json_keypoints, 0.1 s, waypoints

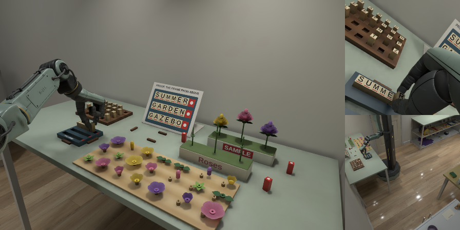R 237 353 58, 0 1 -100, 77 63 1, 2, tips 19 40 148, 21 70 150, 8 54 76, -13 51 68. Camera 351 -544 445, 22 90 -38, 97 -23 3
{"arm": {"points": [236.5, 351.2, 177.5, 228.1, 345.9, 57.4, 245.4, 360.0, 57.6], "thumb": [19.4, 40.4, 148.3], "index": [21.4, 70.0, 150.0], "middle": [8.2, 53.6, 76.5], "ring": [-13.4, 50.9, 68.1]}}

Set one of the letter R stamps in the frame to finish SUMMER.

{"arm": {"points": [236.4, 350.5, 171.2, 229.1, 346.0, 51.1, 244.6, 358.6, 51.4], "thumb": [20.4, 53.6, 144.5], "index": [23.4, 57.7, 145.8], "middle": [8.2, 53.6, 76.3], "ring": [-13.4, 50.6, 68.4]}}
